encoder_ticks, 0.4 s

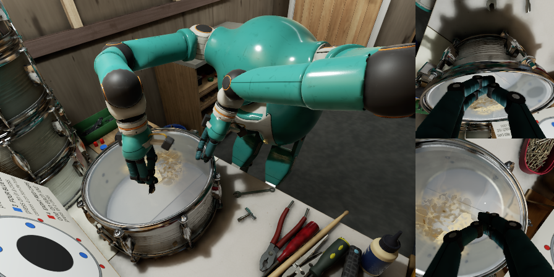R joints 116 38 -69 80 92 -93 38, 553 0 952, 7 6 -100, 87 49 9, 0, tips 0 1 143, 12 -3 145, -12 -4 144. L joints 129 59 -94 139 -108 61 156, 389 25 914, 34 -28 -90, 74 67 7, 0, tips 0 -5 140, 12 9 138, -12 -1 146. Torso joints 402. Base. Camera 718 377 1378, -55 -54 -64, -65 75 -7
3364,2479,1262,2957,3098,994,2486,0,0,1,143,12,-3,145,-12,-4,144,3517,2722,973,3631,819,2738,3828,0,0,-5,140,12,9,138,-12,-1,146,402,0,0,2048

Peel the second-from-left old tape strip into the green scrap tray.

3393,2503,1262,2970,3101,1012,2483,0,0,23,127,12,-23,133,-12,-22,133,3496,2717,959,3627,797,2732,3833,0,0,5,146,12,-4,147,-12,-4,147,401,0,0,2048
